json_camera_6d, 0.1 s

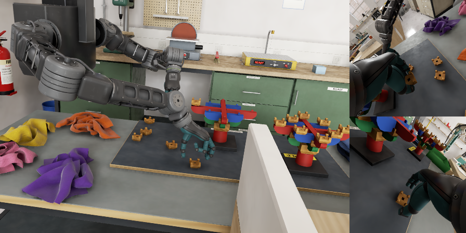R 75 137 1088, -8 94 34, 100 5 8, 70, tips 15 4 124, 24 89 125, 7 89 125, -10 40 66. L -27 -51 1312, -6 94 34, -3 -34 94, 32, tips 15 -22 124, 24 -69 126, 6 -68 126, -10 -40 59. Base. Camera 549, 7 -94 -34
{"right": {"position": [0.075, 0.137, 1.088], "rotation": [-0.062, -0.345, 0.937, 0.995, 0.051, 0.084], "gripper": 0.070, "thumb": [0.015, 0.004, 0.124], "index": [0.024, 0.089, 0.125], "middle": [0.007, 0.089, 0.125], "ring": [-0.010, 0.040, 0.066]}, "left": {"position": [-0.027, -0.051, 1.312], "rotation": [-0.997, -0.050, -0.050, -0.030, -0.341, 0.940], "gripper": 0.032, "thumb": [0.015, -0.022, 0.124], "index": [0.024, -0.069, 0.126], "middle": [0.006, -0.068, 0.126], "ring": [-0.010, -0.040, 0.059]}, "base": [0.000, 0.000, 0.000]}

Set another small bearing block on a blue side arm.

{"right": {"position": [0.075, 0.137, 1.088], "rotation": [-0.062, -0.345, 0.936, 0.995, 0.051, 0.085], "gripper": 0.070, "thumb": [0.015, 0.004, 0.124], "index": [0.024, 0.089, 0.125], "middle": [0.007, 0.089, 0.125], "ring": [-0.010, 0.040, 0.066]}, "left": {"position": [0.016, -0.086, 1.327], "rotation": [-0.998, -0.065, -0.009, 0.013, -0.338, 0.941], "gripper": 0.017, "thumb": [0.015, -0.033, 0.122], "index": [0.024, -0.063, 0.124], "middle": [0.006, -0.061, 0.124], "ring": [-0.010, -0.041, 0.057]}, "base": [0.000, 0.000, 0.000]}
